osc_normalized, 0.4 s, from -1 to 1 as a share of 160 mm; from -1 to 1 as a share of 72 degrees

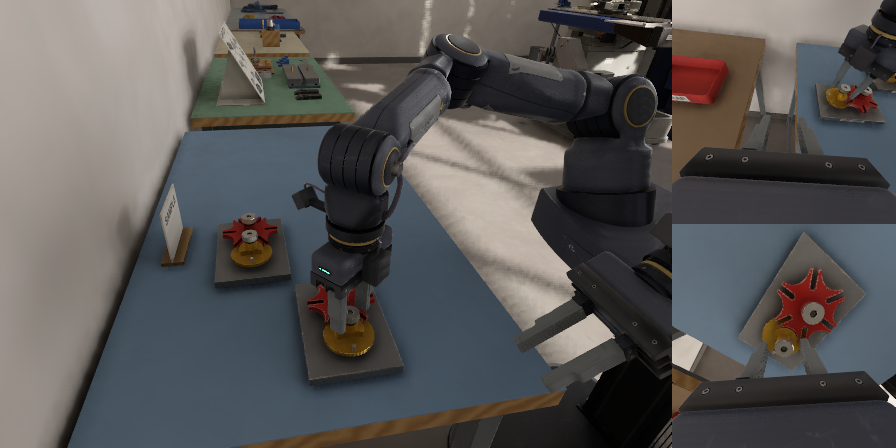R 616 -18 72, 0 0 -100, -82 -58 0, 45. L 476 160 139, 81 -9 -58, -10 -99 1, 38. Camera 759 355 465, -26 -81 -53, -96 29 2

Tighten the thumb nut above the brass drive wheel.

[-0.007, -0.005, 0.111, 0.000, 0.001, 0.007, 0.17, 0.000, 0.000, 0.000, 0.000, 0.000, 0.000, 0.31]
